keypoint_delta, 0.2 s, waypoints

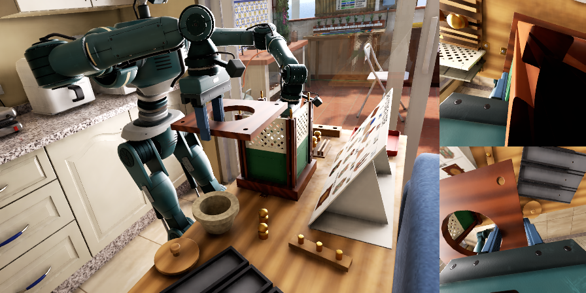R -43 221 554, 0 100 0, -53 0 -85, 44. L 177 406 906, -16 98 10, -53 0 -85, 22. Base. Camera 536, -5 43 90, 99 12 0

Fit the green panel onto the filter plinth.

R500499500495500493505501509 L501488501500500497496500499
